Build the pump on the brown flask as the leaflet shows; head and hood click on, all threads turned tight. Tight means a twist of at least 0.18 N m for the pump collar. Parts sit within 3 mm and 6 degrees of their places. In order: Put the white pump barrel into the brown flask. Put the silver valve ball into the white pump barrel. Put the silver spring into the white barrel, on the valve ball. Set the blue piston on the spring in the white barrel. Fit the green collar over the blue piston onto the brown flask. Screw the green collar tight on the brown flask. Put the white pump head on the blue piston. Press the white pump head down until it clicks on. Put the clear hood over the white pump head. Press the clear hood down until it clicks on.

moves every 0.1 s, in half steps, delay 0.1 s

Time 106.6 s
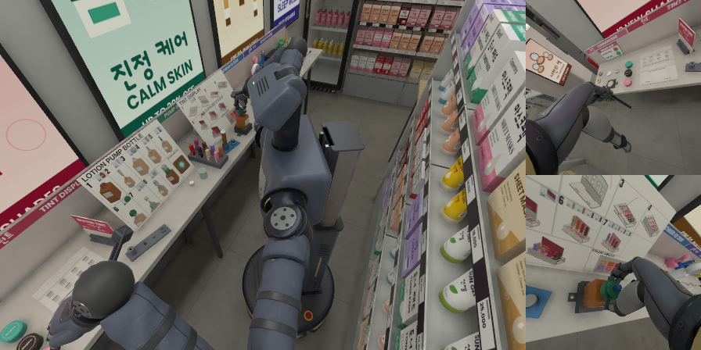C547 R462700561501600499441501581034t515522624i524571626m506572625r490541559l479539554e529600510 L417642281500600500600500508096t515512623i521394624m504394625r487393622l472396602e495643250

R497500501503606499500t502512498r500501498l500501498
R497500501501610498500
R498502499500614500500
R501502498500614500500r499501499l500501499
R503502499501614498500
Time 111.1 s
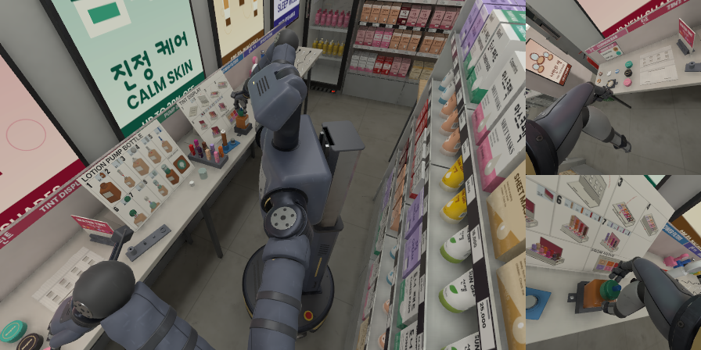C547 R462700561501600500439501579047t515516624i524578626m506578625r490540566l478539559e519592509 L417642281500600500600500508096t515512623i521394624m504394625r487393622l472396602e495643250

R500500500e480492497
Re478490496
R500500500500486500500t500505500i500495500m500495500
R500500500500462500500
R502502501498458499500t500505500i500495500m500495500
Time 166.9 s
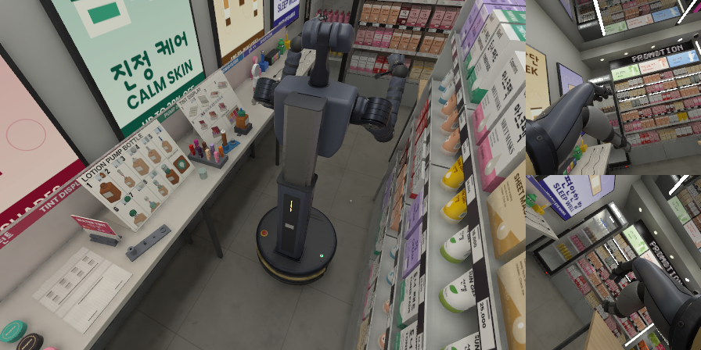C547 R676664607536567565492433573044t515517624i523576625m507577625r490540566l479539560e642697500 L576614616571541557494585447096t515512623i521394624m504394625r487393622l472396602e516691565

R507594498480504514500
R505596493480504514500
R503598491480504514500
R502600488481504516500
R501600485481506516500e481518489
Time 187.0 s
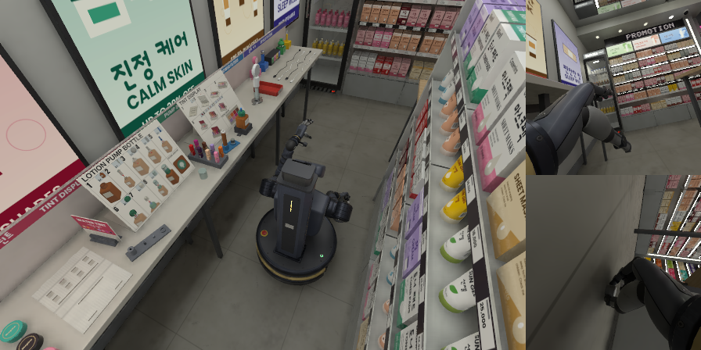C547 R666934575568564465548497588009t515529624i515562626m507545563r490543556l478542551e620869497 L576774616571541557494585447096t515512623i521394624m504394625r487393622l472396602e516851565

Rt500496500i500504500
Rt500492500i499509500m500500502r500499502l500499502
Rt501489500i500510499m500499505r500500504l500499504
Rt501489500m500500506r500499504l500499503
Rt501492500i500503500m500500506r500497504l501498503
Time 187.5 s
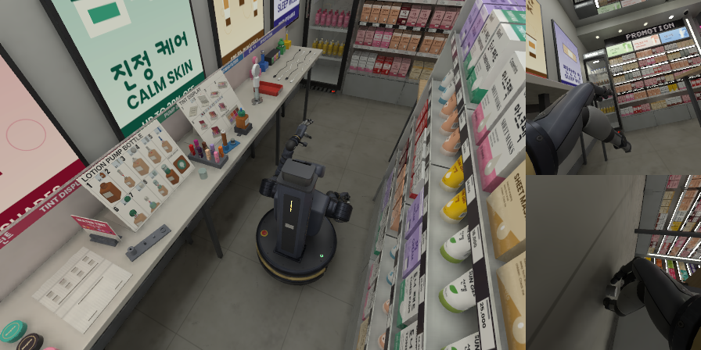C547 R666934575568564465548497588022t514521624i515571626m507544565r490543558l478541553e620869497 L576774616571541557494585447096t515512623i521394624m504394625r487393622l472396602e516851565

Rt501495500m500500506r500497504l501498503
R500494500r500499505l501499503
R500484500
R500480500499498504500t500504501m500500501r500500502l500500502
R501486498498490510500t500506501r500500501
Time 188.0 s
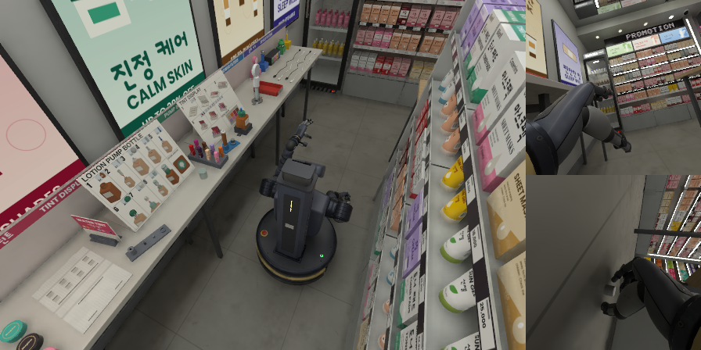C547 R666933575568564465547497588031t515513624i515574626m507544573r490540565l479539558e620870496 L576774616571541557494585447096t515512623i521394624m504394625r487393622l472396602e516851565

R501490498498482516500t500505500r500500501l500500501
R501490498499476521500
R501490498499474525500
R501490496499474525500
R503490499499472525500
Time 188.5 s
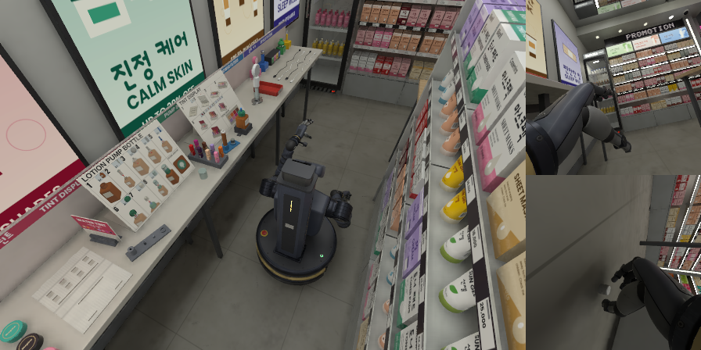C547 R666930575562574475532505595025t515519624i515574626m507544574r490540566l479539559e626873486 L576774616571541557494585447096t515512623i521394624m504394625r487393622l472396602e516851565

R503490499499472525500
R503490499499472525500
R503490499498472527500
R503492497498474527500
R503490499498474527500
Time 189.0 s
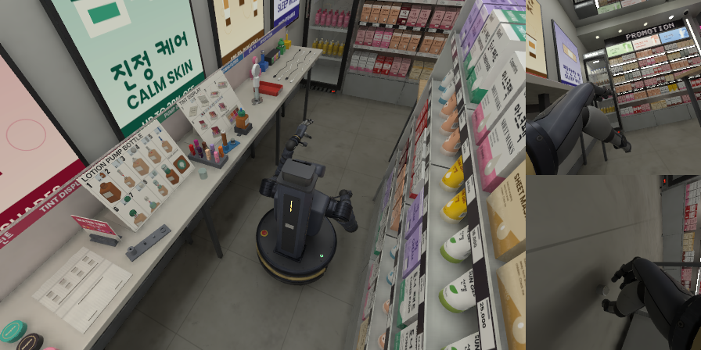C547 R666928575548587489505510599025t515519624i515574626m507544574r490540566l479539559e637871478 L576774616571541557494585447096t515512623i521394624m504394625r487393622l472396602e516851565

R503492499498472527500
R504492500499472525500
R505494498497474525500
R505494498498474527500
R505494498498472527500
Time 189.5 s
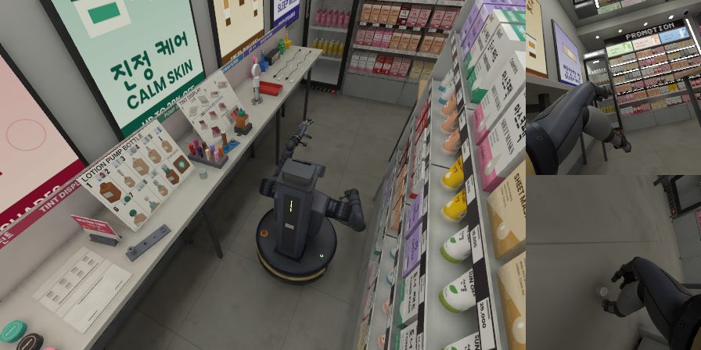C547 R666926575529596497478510597025t515519624i515574626m507544574r490540566l479539559e647866476 L576774616571541557494585447096t515512623i521394624m504394625r487393622l472396602e516851565

R507494498498472527500
R507494498499474525500
R508496496500476523500
R505498498499480519500
R504498500500486513500
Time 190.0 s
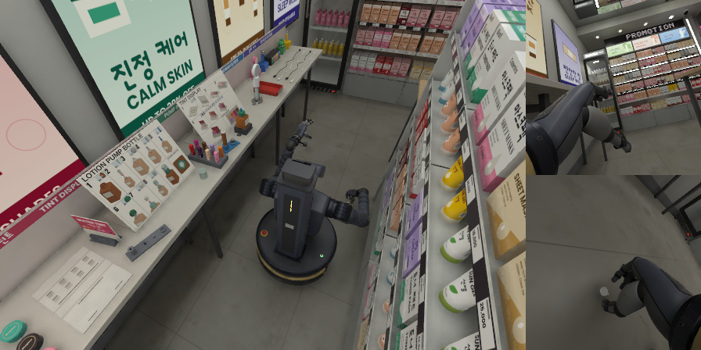C547 R667925574506600500453503588025t515519624i515574626m507544574r490540566l479539559e652860482 L576774616571541557494585447096t515512623i521394624m504394625r487393622l472396602e516851565

R502498501499492508500
hold
hold
hold
Ri500502500m500500501
Rt500493501i501509501m499501512
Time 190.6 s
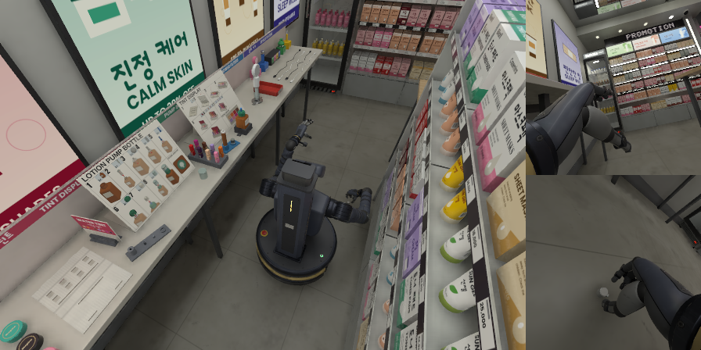C547 R667925574499600500447500585025t515519624i515574626m507544574r490540566l479539559e652858486 L576774616571541557494585447096t515512623i521394624m504394625r487393622l472396602e516851565

Rt499482501i502518501m498509532
Rt500474499i507526499m499538546
Rt500476498i506520498m500557537
Ri506512498m502547517
Rm502529503
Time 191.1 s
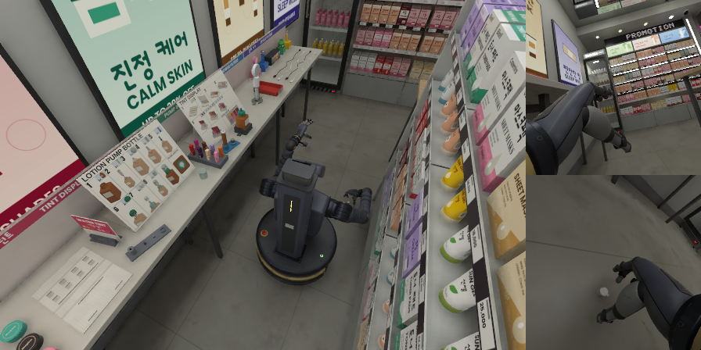C547 R667925574500600500447500585090t515491624i521603625m505588625r490540566l479539559e652858486 L576774616571541557494585447096t515512623i521394624m504394625r487393622l472396602e516851565

hold
hold
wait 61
R498502499500498500500t500513501i500492500m500492499
R498504499t500517501i500489500m500488499
R498506499500498500500t500515501i500489500m500489500
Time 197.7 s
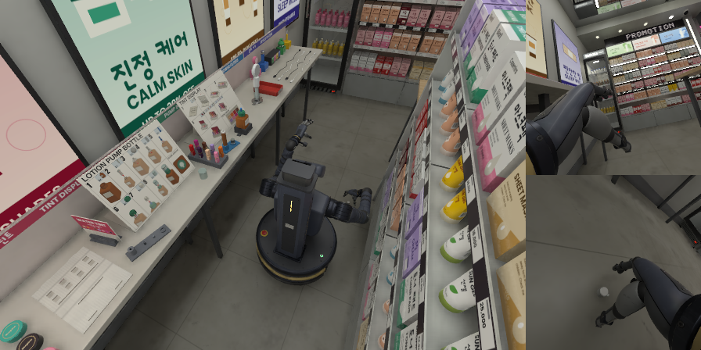C547 R667925574500600500447500585096t515491624i523602626m507604626r490540566l479539559e652858486 L576774616571541557494585447096t515512623i521394624m504394625r487393622l472396602e516851565

R500508500501496498500t500513500i500489500m500488500
R498510499501494498500t500513500i500488500m500488500
R498510499500496500500t500512500i500489500m500488500
R498510499500496500500t500511500i500489500m500488500
R498510499500496500500t500508500i500490500m500488500
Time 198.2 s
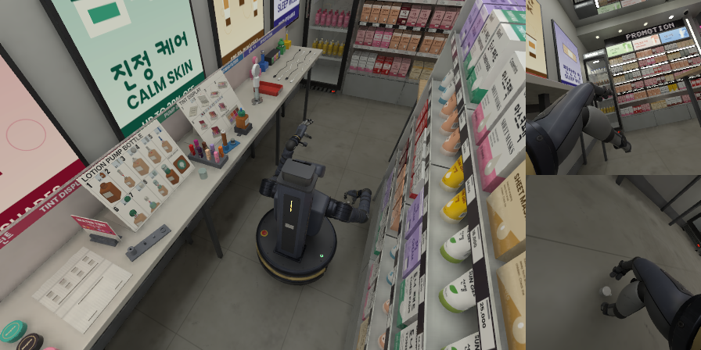C547 R667927574500600500444500583054t515514624i523582625m507584625r490540566l479539559e652858487 L576774616571541557494585447096t515512623i521394624m504394625r487393622l472396602e516851565

R498512499t500500499i500499500m500499500
R498512499500498500500t501507499i500496499m500497499r500500498l500501499
R500514500t500499500i500499500m500499500r499500500l500501500
R500516500t500505499i500495499m500495499r500500499l501500499
R500516500t499499500i500498500m500498500r500500501l501500501
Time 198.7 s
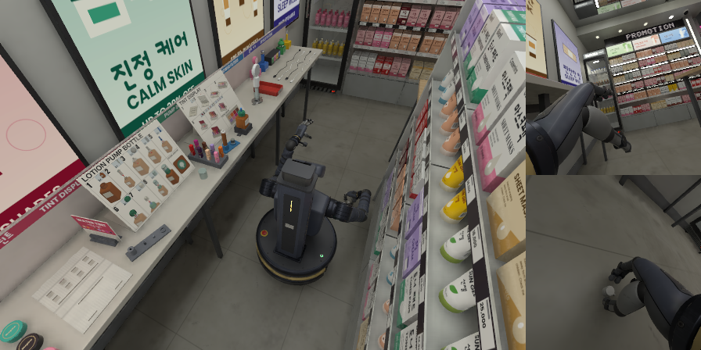C547 R667931574500600500442500581036t516523624i523573625m507575625r490540565l478539559e650858489 L576774616571541557494585447096t515512623i521394624m504394625r487393622l472396602e516851565

R500514500t500502500i500499500
Rt500506500i500498500m500498500r500500499l500500499
Rt500502501i500496501m500496501r500500501l500500501
R502500501500502500500t500502501
Rt500502500i500496500m500496500r500500501l500500501
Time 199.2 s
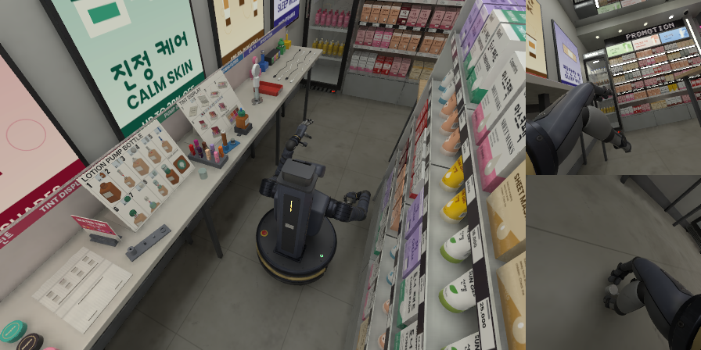C547 R667933574500600500442500581028t515527624i523569625m507571625r490540565l479539559e649857491 L576774616571541557494585447096t515512623i521394624m504394625r487393622l472396602e516851565

R500500500500502500500t500504500i500493500m500494500
Rt500504500
R500500500500502500500t500503500i500494500m500495500
Rt500504500i500493500m500494500
Rt500499500i500498500m500494500
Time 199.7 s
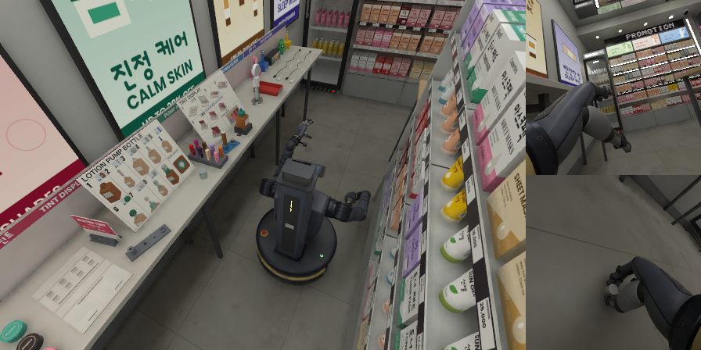C547 R667934574500600500443500582018t515530624i523562626m507564626r490540566l479539560e649858491 L576774616571541557494585447096t515512623i521394624m504394625r487393622l472396602e516851565

Rt500504499i500497499m500498499
Rt501512496i499495497m499497497r500500497l500500498
Rt502518495i499493497m499496497l501500497
R500498500t501514496i499494498r500500497
R500488500r500500497l501501497
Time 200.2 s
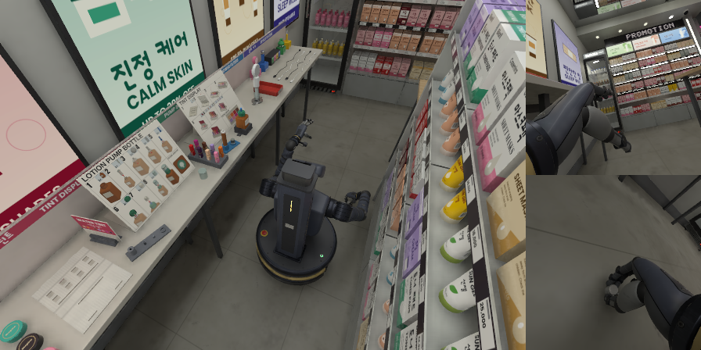C547 R667934574500600500444500583015t515531624i524559625m506562625r490540564l479539558e649858491 L576774616571541557494585447096t515512623i521394624m504394625r487393622l472396602e516851565

R496480500500502500500m500494498r500500497
R477472511500512500500i498493498r500500497l500500498
R454468521500522500500r500500497l500500498
R436462528500530500500t501513496m500493497l500500498
R428456533500534500500r500501497l500501498
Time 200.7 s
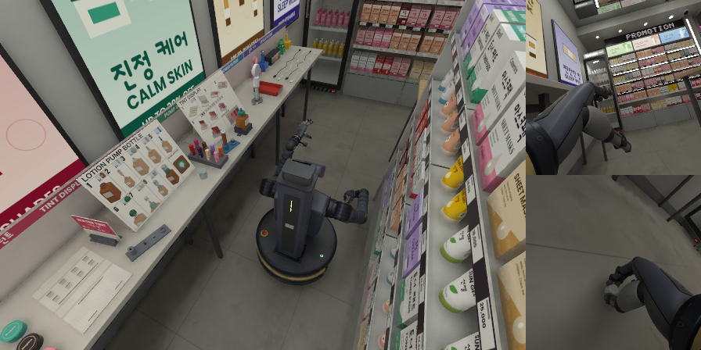C547 R662928576500600500451500587014t515531624i523559626m506562625r490540560l479540554e650860485 L576774616571541557494585447096t515512623i521394624m504394625r487393622l472396602e516851565

R425452534500536500500t501514496i499492497l500501498
R428450533500538500500t501516495i499491497m500492497
R438446528501538503500r500501499l500501499
R449436528501534503500l500501499
R464420523502526501500r499501499
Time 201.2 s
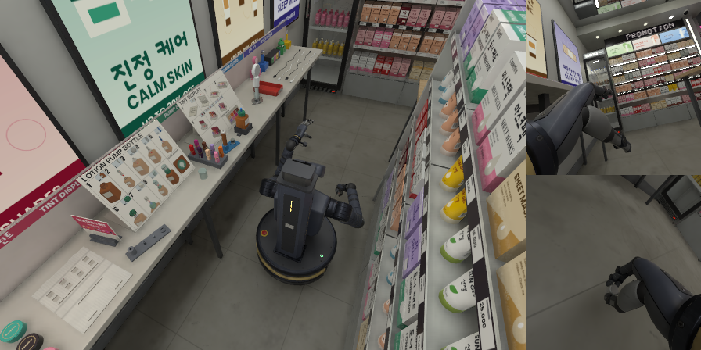C547 R643915585500600500481500598014t515532624i524558625m506562625r490541557l478541552e645865482 L576774616571541557494585447096t515512623i521394624m504394625r487393622l472396602e516851565

R476406519504520500500
R493398512504516500500
R500396511504514500500
R503396510504514500500e517478523
R505398508504514500500t500511497i499495498m500494497r500501499
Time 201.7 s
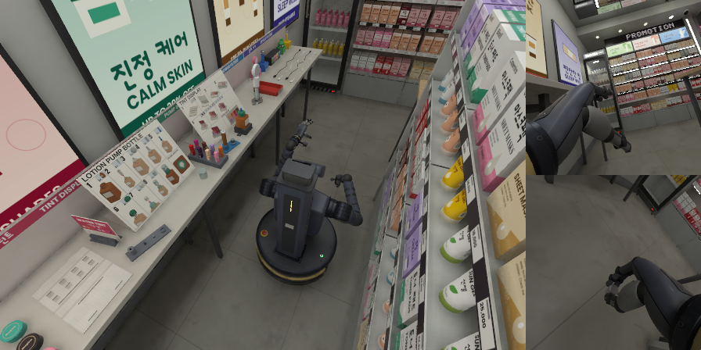C547 R638890589500600504500496600013t515532624i524558625m506562625r490542556l478542551e644864486 L576774616571541557494585447096t515512623i521394624m504394625r487393622l472396602e516851565

R505398508504514500500
R505396508506514500500m500494498
R505396508504514500500
R503398510504514500500
R503396510504514500500
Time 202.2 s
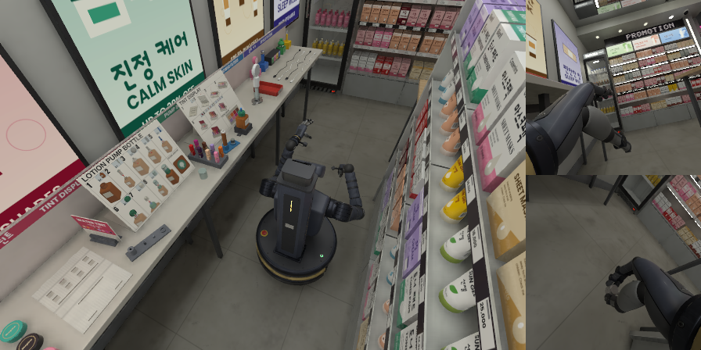C547 R640863592502600509514491599014t515531624i524558625m506562625r490543556l478542551e647857495 L576774616571541557494585447096t515512623i521394624m504394625r487393622l472396602e516851565

R504398508504514500500
R504404508504512500500
R502418507504510501500
R502440505502508501500
R503462503501506498500
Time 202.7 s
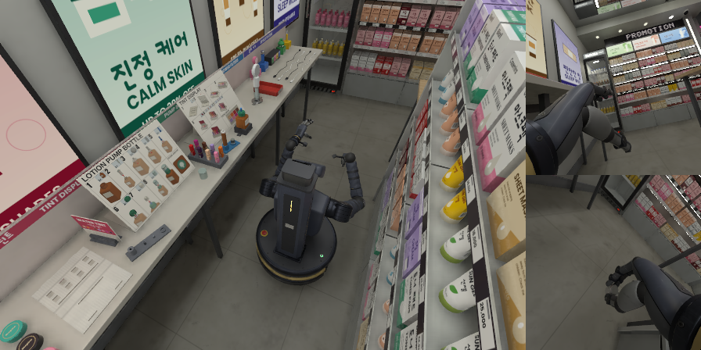C547 R641837594503599513525487596014t514531624i524558625m506562625r490543556l478542551e648846507 L576774616571541557494585447096t515512623i521394624m504394625r487393622l472396602e516851565

R501484503
hold
Rt502512497m500493497
R500500500502500501500
hold
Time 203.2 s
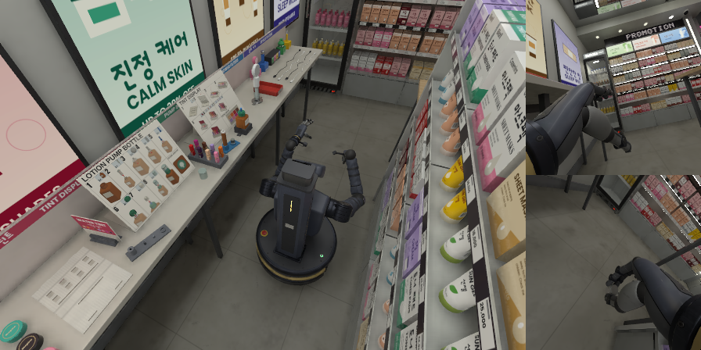C547 R641832594504599513528486595014t515531624i524558625m506562625r490543556l478542551e648843509 L576774616571541557494585447096t515512623i521394624m504394625r487393622l472396602e516851565

L500498500
R500492500e500490500 L500490500e500490500
R500476500e500476500 L500476500e500476500
R501460498e502460501 L499460497e500462500
R500450500e501452503 L498450499e501452503
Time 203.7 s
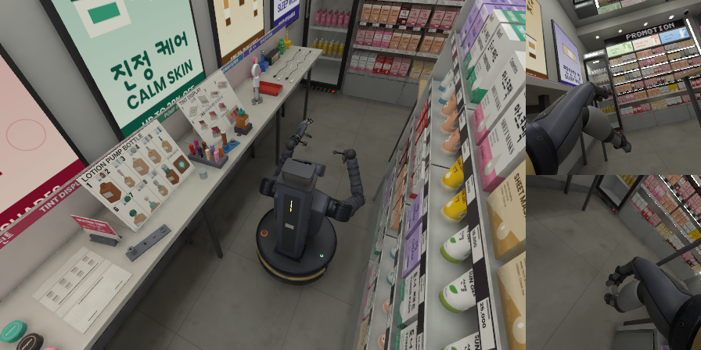C547 R641830595504599514528486595014t515531624i524558625m507562625r490543556l478542551e648841509 L576771616571541557494585447096t515512623i521394624m504394625r487393622l472396602e516849565

R500444500e500448506 L500444500e502448505
R498452499e499454504 L500452500e501452503
R500458500e500456500 L501458498e500458500
R500460500e500458500 L500460500e499460497
R500454500e499456502 L500456500e500456500
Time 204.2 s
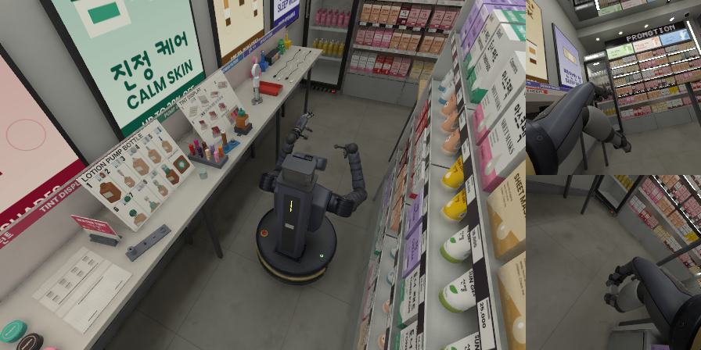C547 R641817595504599514528486595014t515531624i524558625m507562625r490543556l478542551e648828509 L576758616571541557494585447096t515512623i521394624m504394625r487393622l472396602e516836566

R500456500e499456502 L500458500e500458500
R500464500e501460498 L500466500e497464497
R501480498e500474494 L500480500e495478492
hold
hold
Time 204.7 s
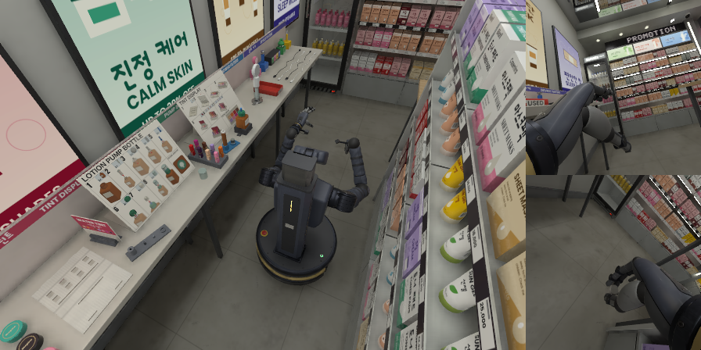C547 R641807594504599514528486595014t515531624i524558625m507562625r490543556l478542551e648818509 L576749616571541557494585447096t515512623i521394624m504394625r487393622l472396602e516826565

hold
hold
hold
R499498502 L500498500
R500494500 L500492500
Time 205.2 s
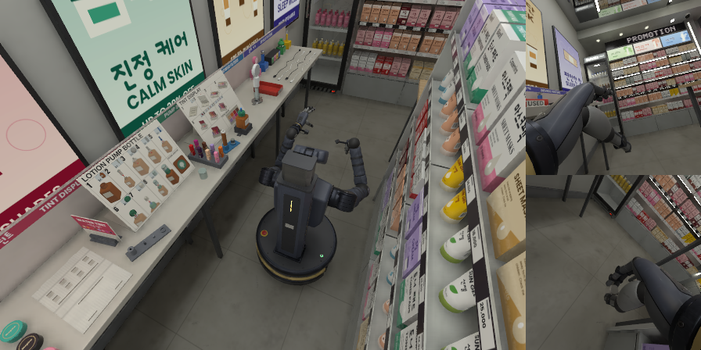C547 R641807594504599514528486595014t515531624i524558625m507562625r490543556l478542551e648818509 L576749616571541557494585447096t515512623i521394624m504394625r487393622l472396602e516826565

R500486500e500486500 L500486500e500486500
R500478500e500476500 L500480500e499480497
R500472500e500472500 L499474497e499474497
R500470500e500468500 L500468500e500468500
R500462500e500462500 L500460500e500460500
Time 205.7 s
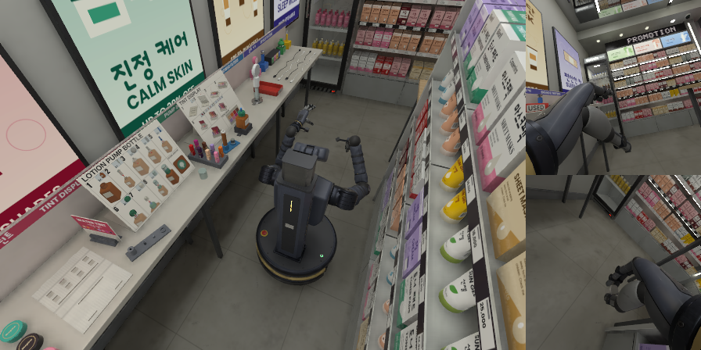C547 R641802595504599514528486595014t515531624i524558625m507562625r490543556l478542551e648814509 L576744616571541557494585447096t515512623i521394624m504394625r487393622l472396602e516822565

R498456499e499456502 L500454500e502456501
R500452500e500454504 L500450500e503452503
R500448500e500452504 L500448500e504450506
R500450500e500452504 L499452497e501454503
R500456500t503512496e499456502 L499458497e500458500
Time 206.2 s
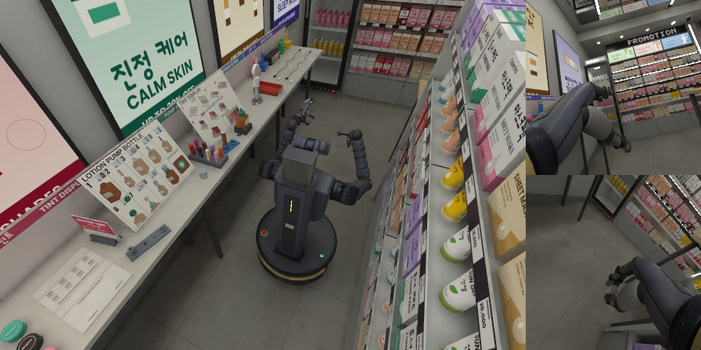C547 R641789595504599514528486595014t515531624i524558625m507562625r490543556l478542551e648802509 L576731616571541557494585447096t515512623i521394624m504394625r487393622l472396602e516810566

R500460500e500458500 L500460500e498460499
R501460498e500458500 L500460500e498460499
R501458498e500458500 L500458500e500458500
R500456500t500512497e499458502 L500458500e500458500
R500458500e500458500 L500460500e500460500
